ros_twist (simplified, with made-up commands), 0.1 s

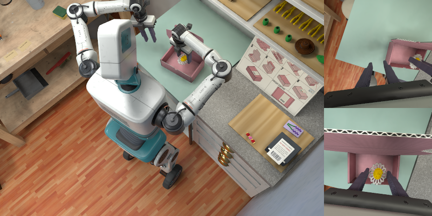R 465 -3 112, 9 -1 -100, -9 -100 0, 64. L 438 208 163, 0 -18 -98, 34 -92 17, 40. Base. Camera -258 -545 1530, 26 30 -92, 58 -81 -10

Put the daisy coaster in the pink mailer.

right_twist: {linear: {x: 0.058, y: 0.164, z: -0.147}, angular: {x: -0.02, y: 0.08, z: 0.31}}
right_gripper: {position: 0.063}
left_twist: {linear: {x: 0.000, y: 0.000, z: 0.000}, angular: {x: 0.00, y: 0.00, z: 0.00}}
left_gripper: {position: 0.040}
cmd_vel: {linear: {x: 0.000, y: 0.000}, angular: {z: 0.00}}
